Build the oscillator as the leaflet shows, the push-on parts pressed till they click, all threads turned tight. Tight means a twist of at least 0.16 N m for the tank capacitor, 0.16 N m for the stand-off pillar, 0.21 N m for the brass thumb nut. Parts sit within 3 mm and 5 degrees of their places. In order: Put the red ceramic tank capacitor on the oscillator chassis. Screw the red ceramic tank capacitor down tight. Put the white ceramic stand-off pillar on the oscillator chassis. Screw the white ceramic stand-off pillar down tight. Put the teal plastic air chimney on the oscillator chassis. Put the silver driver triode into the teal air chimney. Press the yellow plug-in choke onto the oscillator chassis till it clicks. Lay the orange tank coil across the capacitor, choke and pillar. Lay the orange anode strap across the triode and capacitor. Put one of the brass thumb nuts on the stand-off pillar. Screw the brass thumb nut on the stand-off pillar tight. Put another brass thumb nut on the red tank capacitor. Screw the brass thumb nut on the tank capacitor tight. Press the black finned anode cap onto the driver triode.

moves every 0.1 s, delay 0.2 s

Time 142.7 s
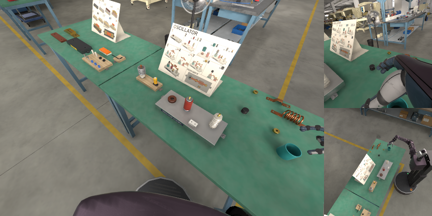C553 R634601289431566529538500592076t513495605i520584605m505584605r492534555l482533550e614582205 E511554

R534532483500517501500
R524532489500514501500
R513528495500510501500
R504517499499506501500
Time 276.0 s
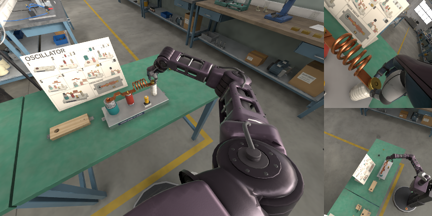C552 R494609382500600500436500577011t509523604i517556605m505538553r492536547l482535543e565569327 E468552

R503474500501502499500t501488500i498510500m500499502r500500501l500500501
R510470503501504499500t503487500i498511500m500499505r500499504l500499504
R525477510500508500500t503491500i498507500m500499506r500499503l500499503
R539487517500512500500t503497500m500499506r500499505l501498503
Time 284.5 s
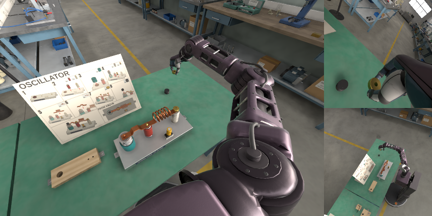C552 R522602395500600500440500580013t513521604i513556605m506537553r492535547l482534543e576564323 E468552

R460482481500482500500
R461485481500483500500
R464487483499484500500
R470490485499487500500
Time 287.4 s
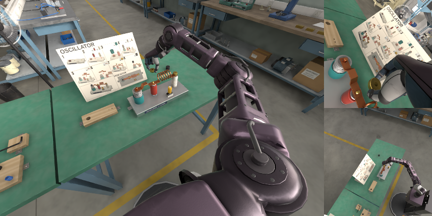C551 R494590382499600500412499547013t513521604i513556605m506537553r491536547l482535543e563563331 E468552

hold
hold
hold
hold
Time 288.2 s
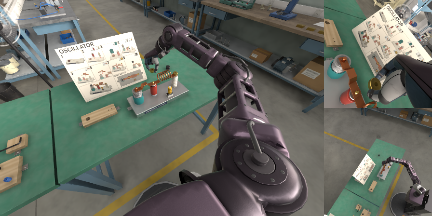C552 R494591382499600500412500547013t513521604i513556605m506537553r491536547l482535543e563563329 E468552

R499524497500500499500
R499515498
R499506498
hold
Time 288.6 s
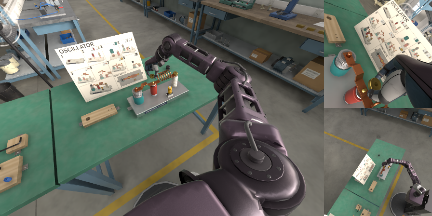C552 R493600381500600500412500547013t513521604i513556605m506537553r491536547l482535543e564567328 E468552

hold
hold
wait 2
R500501499
R501503499
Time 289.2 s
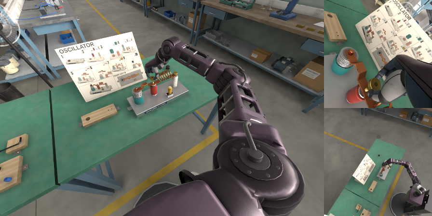C552 R493602381500600500412500547013t513521604i513556605m506537553r491536547l482535543e564567328 E468552

R501505499
R501505499
R500504499
R500504499
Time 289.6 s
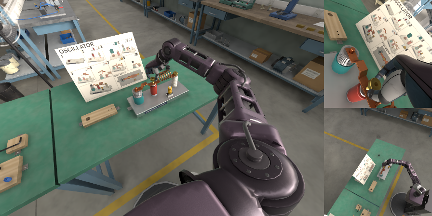C552 R494604381500600499412500547013t513521604i513556605m506537553r491536547l482535543e564568328 E468552

R499504499
R499504498
R500504498
R500505498
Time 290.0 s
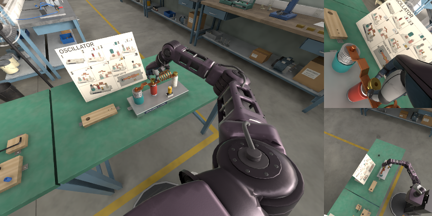C552 R494605381500600500412500547013t513521604i513556605m506537553r491536547l482535543e564569328 E468552

R499505499
R499504500
hold
R500499499
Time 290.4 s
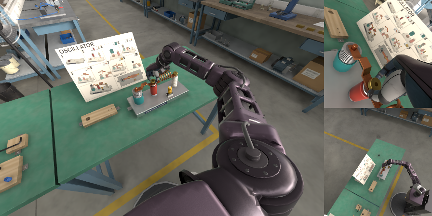C552 R494607381500600500412500547013t513521604i513556605m506537553r491536547l482535543e564569328 E468552

hold
hold
hold
hold
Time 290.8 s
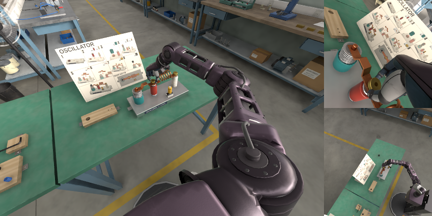C552 R494607381500600500412500547013t513521604i513556605m506537553r491536547l482535543e564569328 E468552

R499500500
Rt500506499i501494499
Rt500501500i500501500
Rt500498500i500502500
Rt500496500i500504500
Rt500494500i500507500m500499502r500500501l500500501
Rm500500505r500497503l501497503
Rt500498500i500503500m500499506r500498505l500499503
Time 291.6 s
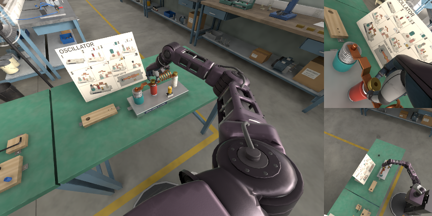C552 R494607381500600500412500547017t513518605i513558606m506537553r491536547l482535543e564569328 E468552

Rm500500505r500499503l501498504
R500499498502500499500t500501500m500500504r500500502l500500504
R500499498506501497500m500500503r500501503
R499499497509501496500l500500502
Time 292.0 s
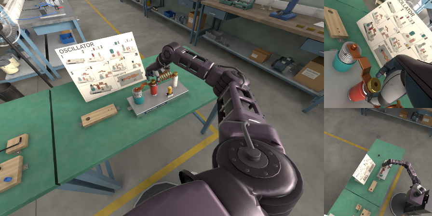C552 R494607381500600500412500547023t513514605i513564606m506536559r492534551l482533546e564569328 E468552

R499498497511501495500r500500502
R499499497512502493500r500500502l501500501
R499500497513502492500
R502499495511501494500r500500501
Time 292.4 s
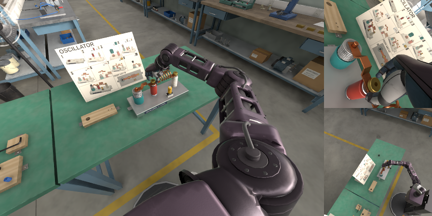C552 R494607381505599511412500548022t513515605i513564606m506536562r492535554l482533549e566569327 E468552

R507498492r500499501
R511499494
R512499501
R514500503
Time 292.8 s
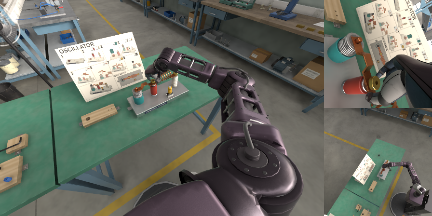C552 R495606380513596524413500550022t513515605i513564606m506536562r492534555l482533550e568569326 E468552

R516500499i501493499
R515500490i501491499
R510499482i501489499
R499499477i502488499
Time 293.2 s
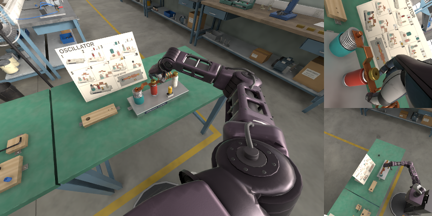C552 R501607380513596524413499550026t513515605i512571606m506536562r492534556l482533550e572568324 E468552

R486500476i503491499
R479500488
R478501503i500503501
R485500513i499505501
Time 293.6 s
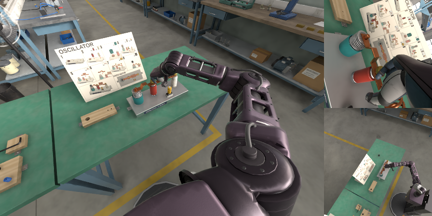C552 R501606373513596525413499550020t513515605i513559604m506536562r492534556l482533550e575568323 E468552

R497500516i499505501
R508499516i499505501
R513499514501501500500i498503500
R516500509
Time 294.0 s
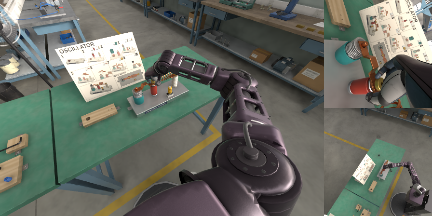C552 R495607376513596524413500549021t513515605i514562605m506536562r492534556l482533550e570569326 E468552

R518500500i499495500
R516499490i500492500
R510499482i501490500
R499500477i502488499
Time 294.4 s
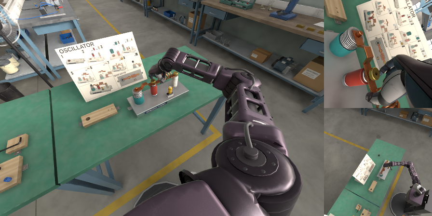C552 R500607380513596524413499550026t513515605i511571605m506536562r492534556l482533550e572569324 E468552

R486501476i502489499
R479501486
R478501501i501501500e482501509
R485500512i500504501
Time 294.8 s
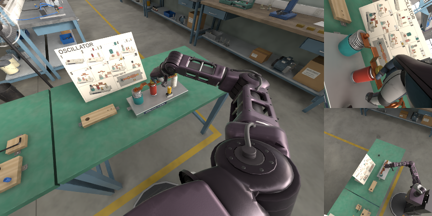C552 R500607374513596525414499550020t513515605i512559605m506536562r492534556l482533550e574568323 E468552

R497499517i500505501
R508499517
R514500515i499504500
R517500508i498499500
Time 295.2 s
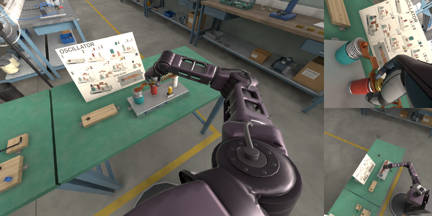C552 R495607376513596524413500550021t513515605i514561605m506536562r492534556l482533550e570569326 E468552

R518500500i499495500
R515499490i499492500
R510499482i501490499
R500500477i502488499
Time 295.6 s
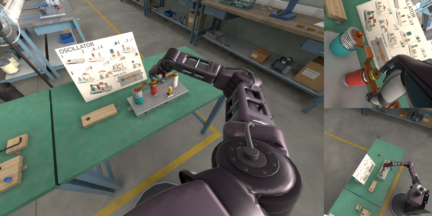C552 R501607380513596524413499550026t513515605i511571606m506536562r492534556l482533550e572568324 E468552

R487501475i502489499
R478500486
R477500502i501501500
R485501512i500504501
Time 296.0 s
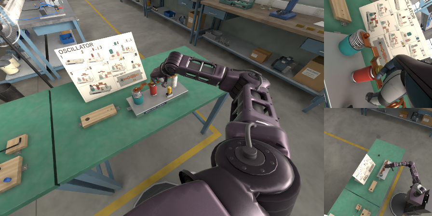C552 R501607373513596525414499550020t513515605i512560605m506536562r492534556l482533550e575568323 E468552

R498500517
R508499516i499505501
R513499514i499503500
R516500508
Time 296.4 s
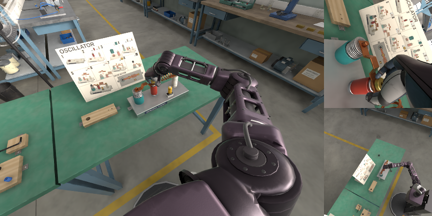C552 R495607376513596524413500550021t513515605i514562605m506536562r492534556l482533550e570569326 E468552

R518500500i499495500
R516499490i500492500
R510499481i501491499
R500499477i502489499
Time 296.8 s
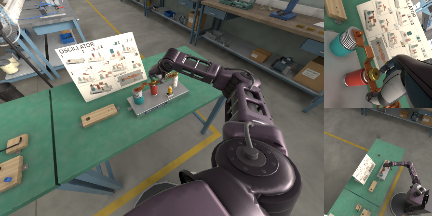C552 R500607380513596524413499550025t513515605i512570606m506536562r492534556l482533550e572569324 E468552

R487500475i502490499
R478500486i501497500
R477501501i501501501
R485501512i500503501
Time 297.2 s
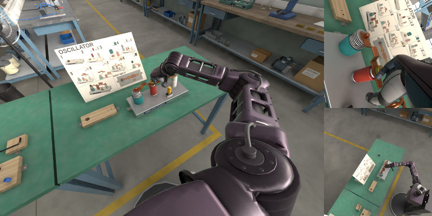C552 R501607373513596525414499550020t513515605i512560604m506536562r492534556l482533550e575568323 E468552

R498500517i500504501
R508499516
R513499513i499502500
R516499508
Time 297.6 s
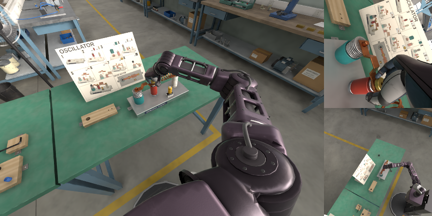C552 R495608376513596524413500550021t513515605i514562606m506536562r492534556l482533550e569570325 E468552

R518500500i499495499
R515499495i499492499
R509499494i500489499
Ri502489499
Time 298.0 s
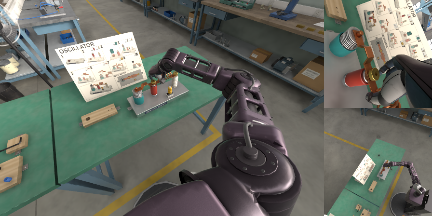C552 R500607380513596524413499550026t513515605i512571606m506536562r492534556l482533550e572569324 E468552

Ri502490499
hold
hold
R499500496
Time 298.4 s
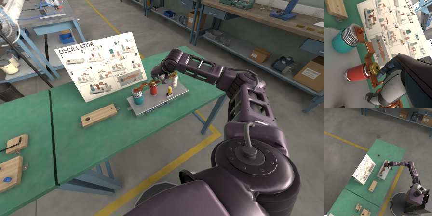C552 R502607380514596525414499550022t513515605i512563605m506536562r492534556l482533550e574569323 E468552

R500500494i502498501
R500500492
R500500491i502500501
R499501490
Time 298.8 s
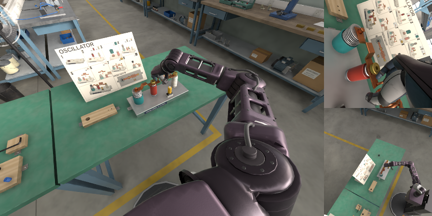C552 R502607379514596525414499550020t513515605i512560604m506536562r492534556l482533550e574568323 E468552

R498501491i501503500
R497501492i501504500
R496501493i501506501
R496501493i500507501
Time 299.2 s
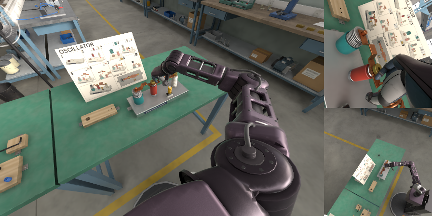C552 R503607377513596525414499550019t513515605i513558605m506536562r492534556l482533550e575568323 E468552

R495501493i500508501
R493501495i500508501
R492501496i500509501
R492501497e497499502
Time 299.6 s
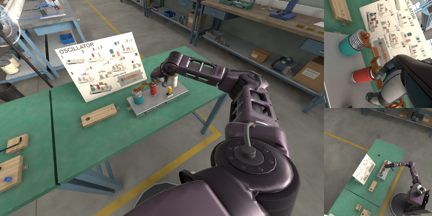C552 R502607375513596525414499550020t513515605i513559605m506536562r492534556l482533550e575569323 E468552

R492501498i499511500e496497503
R492500500e495499503
R493500502i498512500
R493500503i498512500
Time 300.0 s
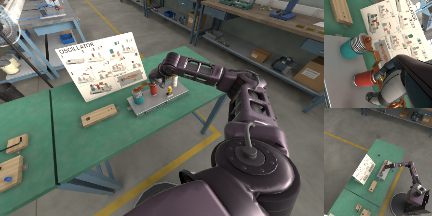C552 R499607373514596524413500550020t513515605i514560605m506536562r492534556l482533550e574568324 E468552

R494500504
R495500505i497511500
R497500506i497508500
R498499506i498502500
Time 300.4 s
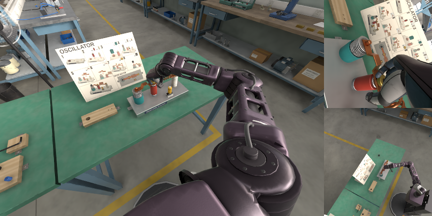C552 R497607374513596524413500550023t513515605i514565605m506536562r492534556l482533550e572569325 E468552

R498499505i499498500
R499499504i501494501
R500499504i502492500
R502499504i502492500
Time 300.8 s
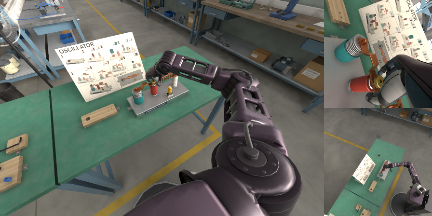C552 R496607376514596524413500550027t513515605i511572605m506536562r492534556l482533550e570569325 E468552

R503500504i501493500
R504500504i500493500
R505500504i500492499
R506500504i500491499
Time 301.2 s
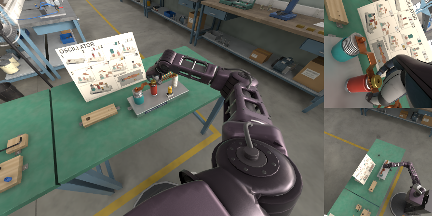C552 R496607378513596524413499550024t513515605i513568606m506536562r492534556l482533550e570569325 E468552

R507500502
R507499500i500491499
R508499499i500490499
R508499497
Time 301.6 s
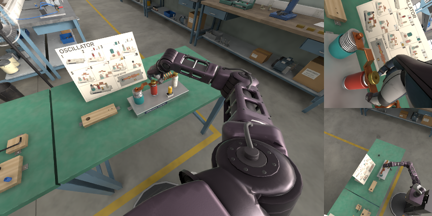C552 R498607380513596524413499550024t513515605i513567605m506536562r492534556l482533550e570569325 E468552

R507499495i501489499
R505500494
R504500493
R504500492
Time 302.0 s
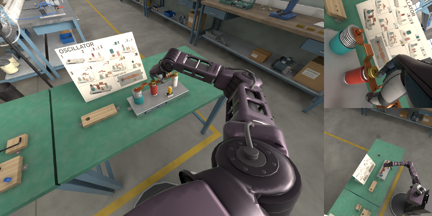C552 R501607381514596525414499550022t513515605i511564605m506536562r492534556l482533550e572568324 E468552

R502500491i502494499
R501501491i502497499
R500501491i501501500
R500501492i501504501
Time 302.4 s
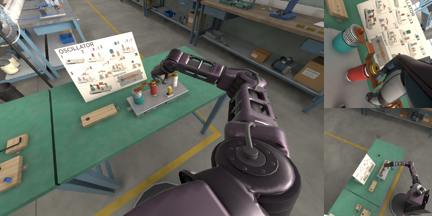C552 R502607379513596525414499550019t513515605i513557604m506536562r492534556l482533550e574568323 E468552

R499500493i500505501
R497500493i500506501
R496500494i500507501
R496500494i500508501
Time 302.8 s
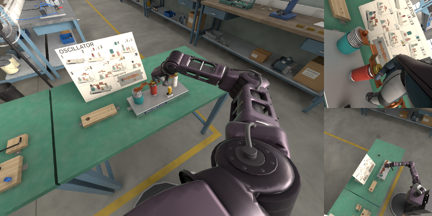C552 R503607376513596525413499550019t513515605i514557604m506536562r492534556l482533550e575568323 E468552

R495500494i500508501
R493500496i500508501
R492500497i500508501
R492500498i499509501
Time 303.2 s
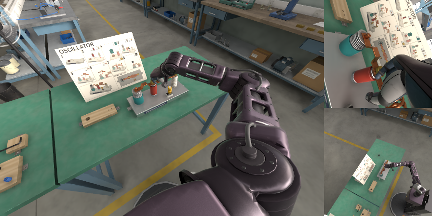C552 R502607374514596525414499550020t513515605i513560605m506536562r492534556l482533550e575568323 E468552

R492500499
R492500501i499510500
R491500502i499511500
R491500503i499513500
